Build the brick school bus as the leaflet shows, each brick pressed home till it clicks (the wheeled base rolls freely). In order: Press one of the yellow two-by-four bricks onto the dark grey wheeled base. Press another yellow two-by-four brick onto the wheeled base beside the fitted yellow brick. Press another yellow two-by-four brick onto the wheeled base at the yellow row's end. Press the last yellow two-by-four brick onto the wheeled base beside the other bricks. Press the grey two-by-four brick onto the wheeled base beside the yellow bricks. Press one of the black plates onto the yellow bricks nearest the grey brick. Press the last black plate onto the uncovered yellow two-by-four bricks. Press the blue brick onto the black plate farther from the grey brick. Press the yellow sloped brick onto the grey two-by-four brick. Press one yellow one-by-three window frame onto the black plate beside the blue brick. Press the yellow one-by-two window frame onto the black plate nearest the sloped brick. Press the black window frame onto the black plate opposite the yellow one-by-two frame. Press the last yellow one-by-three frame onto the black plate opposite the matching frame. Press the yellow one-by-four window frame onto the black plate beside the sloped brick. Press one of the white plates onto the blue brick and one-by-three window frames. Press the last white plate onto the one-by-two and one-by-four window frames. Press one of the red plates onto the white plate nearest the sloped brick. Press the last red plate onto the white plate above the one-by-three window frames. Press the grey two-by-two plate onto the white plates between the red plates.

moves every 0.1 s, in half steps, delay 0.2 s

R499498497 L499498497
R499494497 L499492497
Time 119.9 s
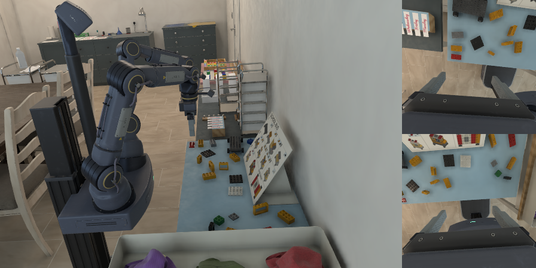C524 R481633562500600500500500400110e436558500 L474645669500600500500500400110e412559629

R498480499e500482500 L499480497e500482500
R496464499e500464500 L499462497e500464500
R496448499e500452500 L496448499e500452500
R497444497e498454499 L496444499e498452499
R499448497e500456500 L499448497e500456500
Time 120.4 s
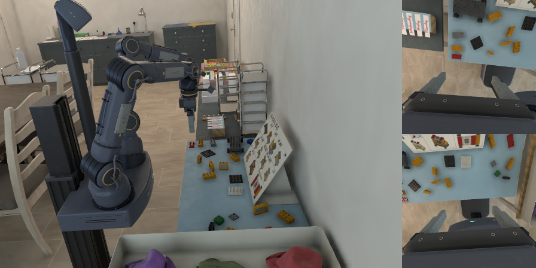C524 R481628562500600500500500400110e435554500 L474640669500600500500500400110e412555629

R499452497e500456500 L499450497e500456500
R499456497e500456500 L499454497e502456501
R497460497e500458500 L498460499e502458501
R496468499e504458501 L499470497e505458504
Re504476501 L497486497
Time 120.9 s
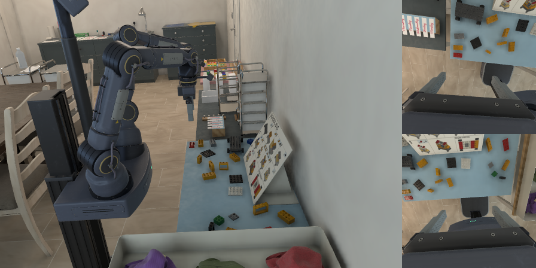C524 R481615562500600500500500400110e435543500 L474627669500600500500500400110e412544629

R499498497
hold
hold
hold
B501501501
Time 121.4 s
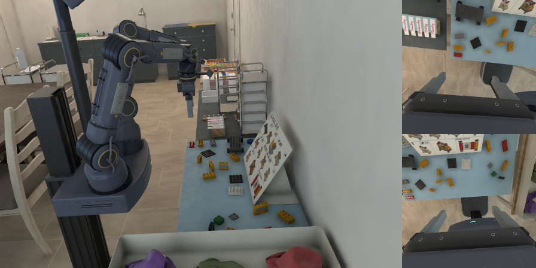C524 R481613562500600500500500400110e436538500 L474625669500600500500500400110e412539629

B504507506
B510517515
B516530525
B522541535
B527549542
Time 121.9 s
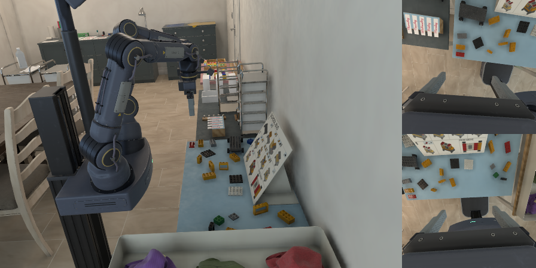C524 R483612568500600500503500400110e438538503 L473624674500600500503500400110e413539632

B530555547
B532559550
L497498501 B531560550
B530557548
B526551543
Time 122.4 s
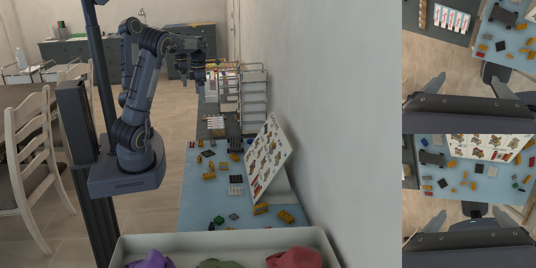C524 R492613610500600500518500402110e456538537 L466625714500600500518500402110e412539660

B522541536
B517530527
B511519518
hold
hold
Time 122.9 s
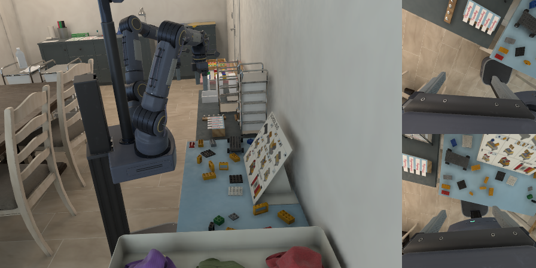C524 R493612645500600500531500405110e468537570 L454625745500600500531500405110e407538686

hold
hold
hold
hold
hold
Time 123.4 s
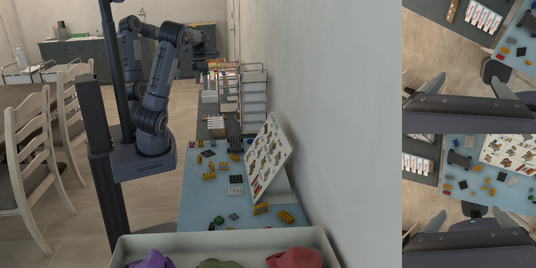C524 R493612646500600500531500405110e469538573 L453625745500600500531500405110e407539688

hold
hold
Re518506496
Re534512490
Re541516488
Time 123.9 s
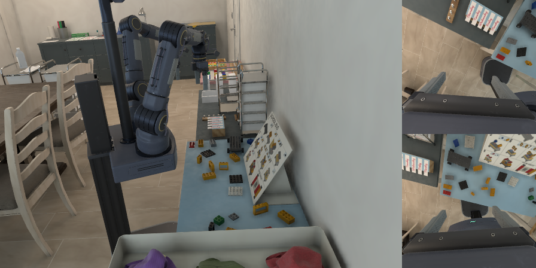C524 R493612646500600500531500405110e469538573 L453625746500600500531500405110e407539688

Re540516489
Re539518491
Re540520492
Re540522492
Re542522493
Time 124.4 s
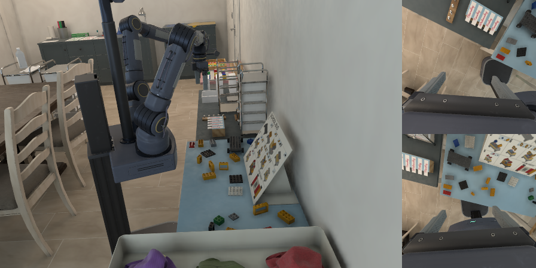C524 R493612646500600500531500405110e479541570 L453625746500600500531500405110e407539688

Re532520496
hold
hold
hold
hold
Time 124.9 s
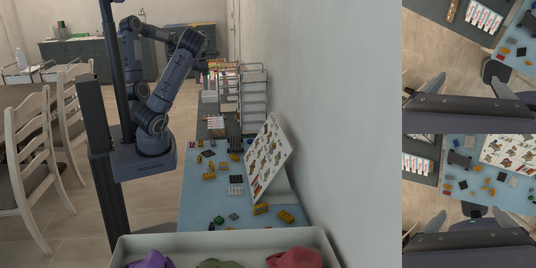C524 R493613646500600500531500405110e487546569 L453625746500600500531500405110e407539688

hold
R500512490500494500460 L508508486500500500460
R500528480500486500460 L520518470500500500460
R500550466500474500460 L534532446500500500460
R499566457500466500464 L546540430500498500463
R499578450500460500500 L555550418
R499578450500460500500 L557550418
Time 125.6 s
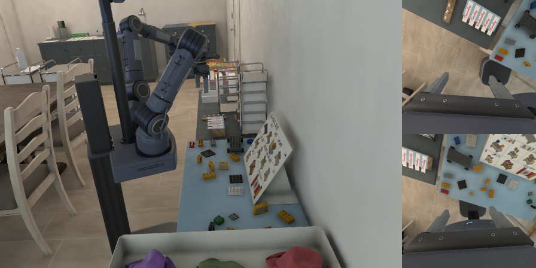C524 R493618643500600500540500408087e487546566 L457629741500600500532500405089e407539688

R499580450500460500500e524516473 L556552417500498500500
R499580450500460500500e528518476 L556552417
R501578451502460501500e526520477 L556552417
R499578450500460500500e524520480 L559552416
R499578450500462500500 L556550420501498498500
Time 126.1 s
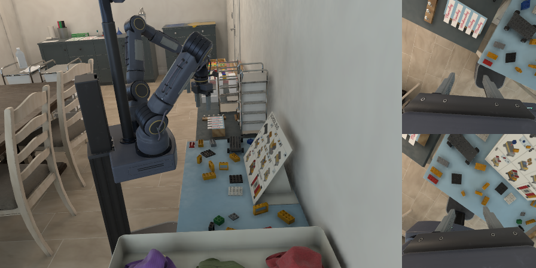C524 R493638631500600499569500428066e493549559 L471642720499600500533500406067e413540691

R499578450500460500500 L557550418
R499580450500460500500 L557552415
R500578453501460498500 L556550420498498499500
R500580453501460498500 L556552420
R501580451500460500500e536540494 L556552420
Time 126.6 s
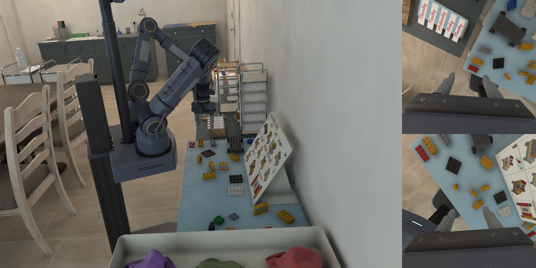C524 R494659619500600500590500457066e499555555 L486656700500600500534501406067e429544693

R501580451500462500500e538544495 L555552418501498498500
R499582450500462500500e538548498 L556552417
R498584452500460500500e538550503 L557552418
R500586453500462500500e536554504 L555552421500498500500
R499588457500464500500e537562507 L555552421
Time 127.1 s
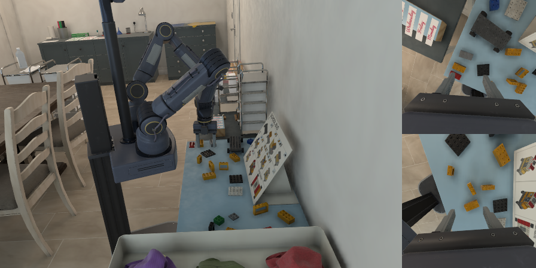C524 R494680607500600500600500491066e508565554 L501670679500600500536500407067e451551688

R498586462501468498500e537568507 L556554420
R499572474501478498500 L556554420
R499552487 L556556420498498499500
R500526497498498499500 L555558421
L554560423
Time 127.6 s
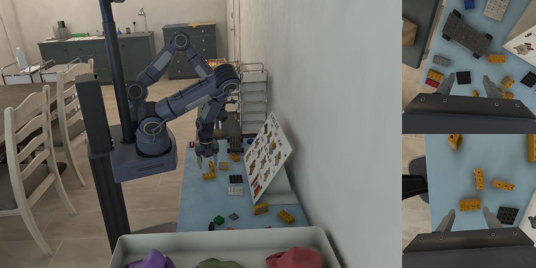C524 R494702597500600500598500519066e517580556 L516683659499600501537501407067e471563676

L548562431500498497500
R498498499 L538560444
L524552463
L511542481
L504522495
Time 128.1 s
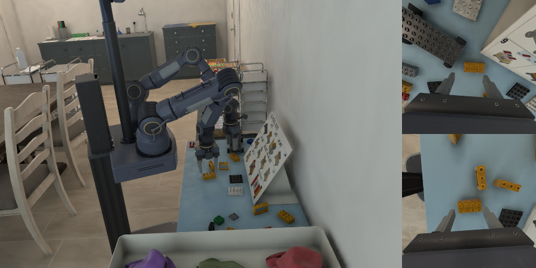C524 R494705596500600500598500520066e519584557 L528698642500600500538500408067e485579663

L500506500500500500500
hold
hold
hold
hold
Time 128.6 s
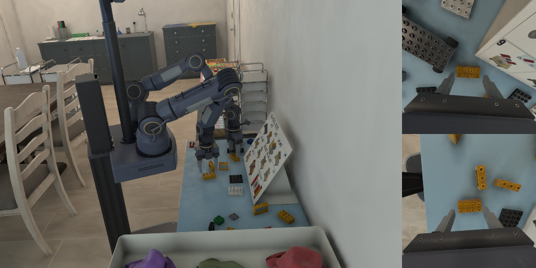C524 R494705596500600500598500520066e519584557 L531705638500600500538500408067e487585660

L497498500
R497498500 L494498501
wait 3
L500512503500496500500
L501524506500494500500
L501526506
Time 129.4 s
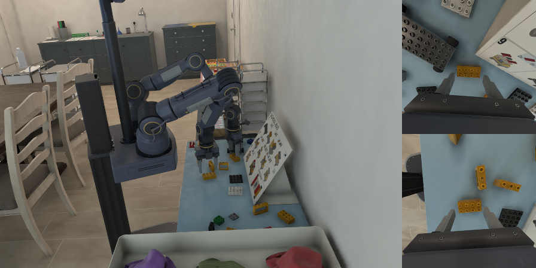C524 R494705596500600500598500520066e518583557 L530705638500600500538500408067e487584660

L499516502
hold
L498502499
hold
L499498502501500498479
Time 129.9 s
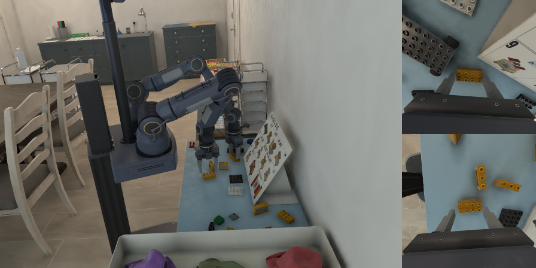C524 R494705596500600500598500520066e518583557 L531710639500600500541500409067e488588660

L499498502
hold
hold
hold
L497498500
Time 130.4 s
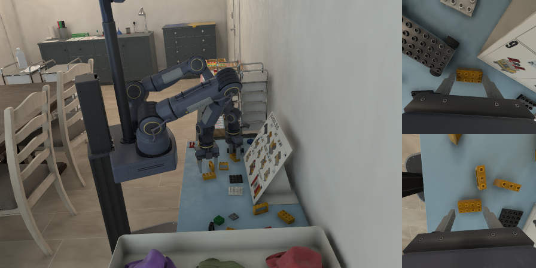C524 R494705596500600500598500520066e518583557 L531710639500600501541500409067e488588659

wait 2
L497480500500498500500
L499460502500494500500e489476515
L500444510500482500500e485464517
L500440520500470500500
L503446527500462500500
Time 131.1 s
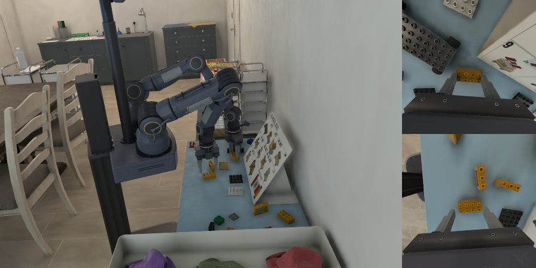C524 R494705596500600500598500520066e518583557 L531706639500600501542500409057e487585660

L501456533500460500500
L502468541500458500500
L503476550500460500500
L506484556500460500500
L505488561500460500500
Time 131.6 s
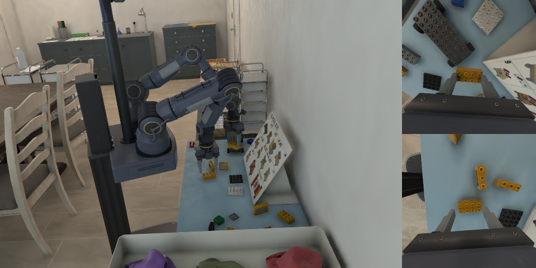C524 R494705596500600500598500520066e519584557 L531694646500600501569500427057e483576663

L504492565500460500500
L504496570500460500500
L505500571500460500500
L507504572501460498500
L507510572501460498500
